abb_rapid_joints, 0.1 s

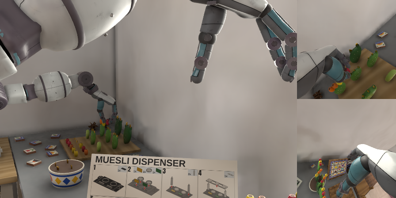R joints 71 69 -32 92 47 -91 42, 697 -651 560, 8 -6 -99, 80 -59 10, 119, tips 21 -14 152, 30 130 154, 6 130 155. L joints 38 43 -8 72 49 -64 -14, 757 587 144, 0 4 -100, -99 11 0, 9, tips 22 -43 153, 34 -74 154, 9 -70 155. Torso joints 558. Camera 363 -1115 629, 34 92 -21, 94 -35 1
T_ROB_R: MoveAbsJ [70.7,68.6,-31.6,91.8,47.0,-91.2,42.0], vmax, fine, tool0;
T_ROB_R: g_MoveTo 119.0;
T_ROB_R: Set_thumb [21.3,-13.6,151.9];
T_ROB_R: Set_index [29.9,129.6,153.6];
T_ROB_R: Set_middle [5.8,130.3,154.5];
T_ROB_L: MoveAbsJ [37.6,43.4,-8.0,72.1,49.1,-63.5,-14.4], vmax, fine, tool0;
T_ROB_L: g_MoveTo 8.5;
T_ROB_L: Set_thumb [21.6,-43.1,153.3];
T_ROB_L: Set_index [34.0,-74.1,154.3];
T_ROB_L: Set_middle [9.0,-69.9,154.6];
Set_torso [558.0];

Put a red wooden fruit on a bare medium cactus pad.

T_ROB_R: Set_thumb [21.2,-13.5,151.9];
T_ROB_R: Set_index [30.0,129.5,153.6];
T_ROB_R: Set_middle [5.7,130.2,154.5];
T_ROB_L: MoveAbsJ [37.6,43.3,-8.1,71.7,49.2,-63.2,-14.7], vmax, fine, tool0;
T_ROB_L: g_MoveTo 0.0;
T_ROB_L: Set_thumb [21.7,-48.8,151.9];
T_ROB_L: Set_index [32.9,-71.8,153.7];
T_ROB_L: Set_middle [8.8,-67.8,153.5];
